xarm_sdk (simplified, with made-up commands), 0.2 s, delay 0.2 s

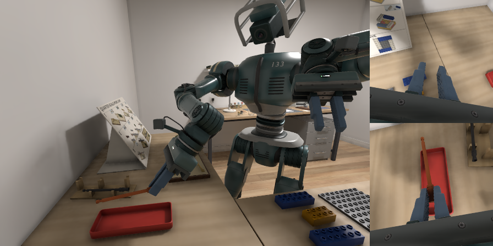R 653 -55 96, 52 -39 -76, -59 -81 1, 11. L 441 242 250, 67 24 -70, 34 -94 0, 22. Base. Camera 869 247 345, -72 -65 -24, -66 75 -4
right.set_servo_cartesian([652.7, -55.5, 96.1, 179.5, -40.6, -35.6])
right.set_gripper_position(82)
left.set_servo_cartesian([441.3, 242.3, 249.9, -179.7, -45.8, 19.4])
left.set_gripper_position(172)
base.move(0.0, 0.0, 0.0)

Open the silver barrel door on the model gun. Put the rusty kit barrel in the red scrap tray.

right.set_servo_cartesian([651.9, -56.9, 67.5, 179.5, -40.6, -35.6])
right.set_gripper_position(3)
left.set_servo_cartesian([441.3, 242.4, 249.9, -179.7, -45.8, 19.4])
base.move(-0.2, 0.1, 0.0)
